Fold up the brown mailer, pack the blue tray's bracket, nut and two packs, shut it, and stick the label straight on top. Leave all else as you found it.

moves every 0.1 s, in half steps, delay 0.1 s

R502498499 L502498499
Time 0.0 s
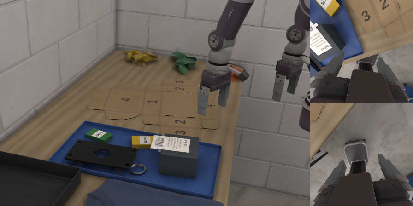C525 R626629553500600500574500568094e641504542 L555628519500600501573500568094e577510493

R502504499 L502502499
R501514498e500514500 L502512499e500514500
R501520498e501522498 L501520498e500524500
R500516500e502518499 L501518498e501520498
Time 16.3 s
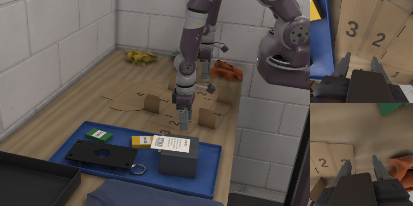C525 R573657663506599490528508596060e584532661 L538656543511599505526493596060e550532539

R512504421500516500500 L475506493500516500500
R516506399500518500500 L469508492500520500500
R518508399500518500500 L470508490499520502500
R515518417500516500500 L475518493499518502500
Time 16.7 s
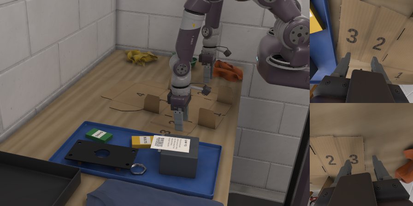C525 R575658650506599490536507593060e583532652 L534657543511599504535492593060e548534539

R511526441500512500500 L485526496500514500500
R507526467498506501500 L492524500
R501516490 L499516502
R498506514498496501500 L516506510499494502500
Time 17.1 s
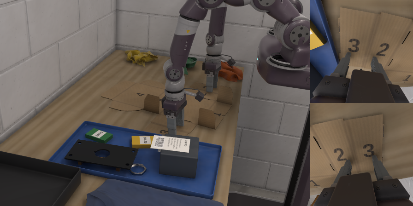C525 R577663637505599491544506590060e584537641 L529662541512599503544492589060e546539539

R496506530498490499500 L532504519500490500500
R493506542498488499500 L545504524501488498500
R494508546498486499500 L549504525501486498500
R495508544498486501500 L547504527502486499500
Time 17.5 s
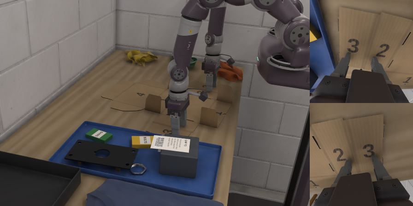C525 R577663641506599491539506592059e582537645 L533662544510599502539494592060e547538541

R495508544498486501500 L547504525503486497500
R495508544498486501500 L547502525501488496500
R494504546498488501500 L544500522501488496500
R494490540498492499500 L520486509
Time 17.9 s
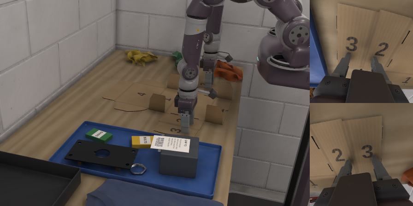C525 R575663649506599491530506595059e581537652 L542663549509600503531494595060e549537545

R492474537 L498468491503496497500
R490466547 L471464470
R489470557 L460472456
R493484542 L471486468
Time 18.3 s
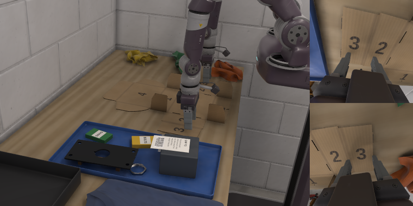C525 R573659659507599490527507596060e583533658 L541658548510599505527493596060e550533543

R497496518502500501500
L498498499
hold
R502498499
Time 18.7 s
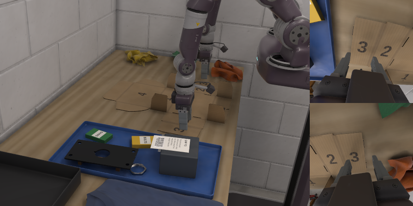C525 R572657664507599491527507596060e584532661 L537656543510599505527492596060e550532539

hold
R501498498
R499498498
R501498498
hold
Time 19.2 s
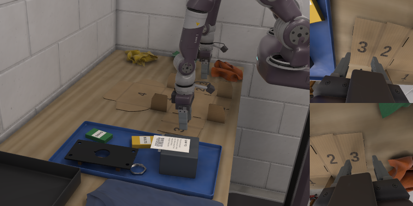C525 R572657664507599491527507596060e584532661 L537656543510599505527493596060e550532539

hold
hold
R504520485500504500500 L487522495500504500500
R507540473500508500500 L476540490500506500500
R504536476500508500500 L481538493500506500500
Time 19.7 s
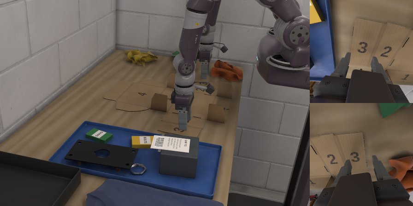C525 R572659663506599491528507596060e583533661 L536658543510599505528493596060e549534539

R503520488 L494520498
R500508494 L503506505
R500502492 L506500510
R499502487 L505500512
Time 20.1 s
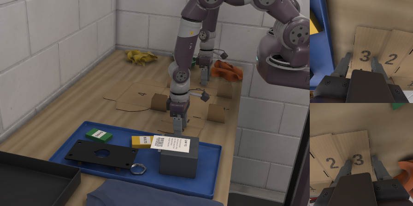C525 R572664659506599491531506595061e581538659 L534663542510599504531493595060e546539539

R499502487 L504500509
hold
R500500494
R500494494 L503492503
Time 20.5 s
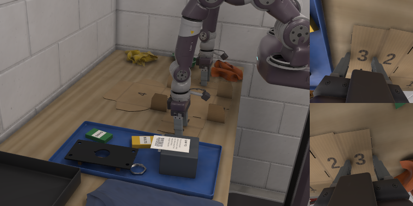C525 R572664658506600492531505595062e580538658 L534663544510599504531493595061e547539540

R500484494 L503484503
R498472491 L504472507
R499462487 L508464510
R497454481 L510454519
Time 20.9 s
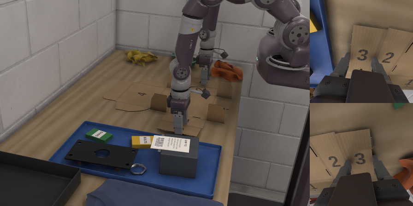C525 R572661658506599492531505595063e581535657 L534660544510599503531494595062e548536541

R493450471 L513450528
R489450462 L515452537
R485456453 L519458546
R480466441 L522466557
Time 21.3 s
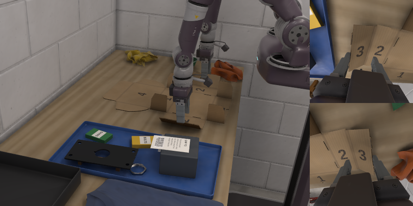C525 R571651653506600493532505595062e583526652 L536650549509600503530494595061e552527544

R482476444 L521476555
R501488498496498501500 L502488501
R528496553494492500482e514496551 L485494447502506499514e499500479
R559494544491466496500 L489488462502532501500
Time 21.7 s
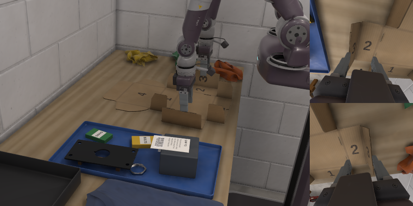C525 R568646646507599492531505595060e583522646 L538645556510599503531494595060e555523549

R582488501490438489483 L503480511503562503513
R593486468489422487500 L514476549501578504500
R591488453489416487488 L518478567500582506507
R581498444485416488500 L524494585503584505500
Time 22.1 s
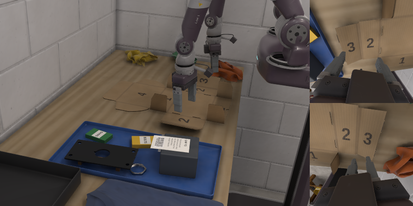C525 R583644649516598489496511599027e587519651 L537642555509600501563494577087e558520549

R569508441482418489494 L529512596503584505500
R555516438480420491500 L533530610505584505500
R548524434477422492492 L539542620507582506500
R541526430475424492500 L541552620507578504500
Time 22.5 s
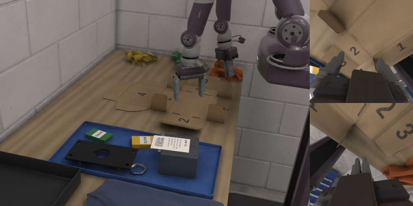C525 R597646637529595492443524578008e584521642 L543644575504600497596497527094e562521565

R531524429479430494500 L539556611507572504500
R505516425484446498500 L530566584505556503500
R482508425491466502500 L519572554504536501500
R480502449495484503500 L510558525502516501500
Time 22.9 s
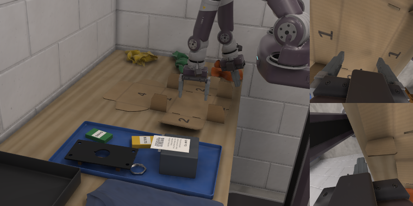C525 R603651623537593495415536538000e581528626 L550656598501600499597499477094e567533582

R489500479 L504534507502504501500
L501514502
L502508501
L502508501501500498500
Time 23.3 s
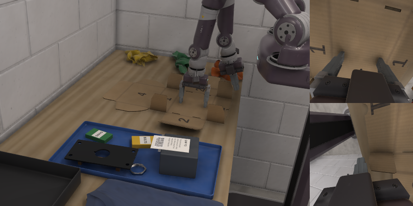C525 R600651616536593496412535531000e581528620 L551663601500600500595500469094e566540586

hold
hold
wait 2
R501500502
hold
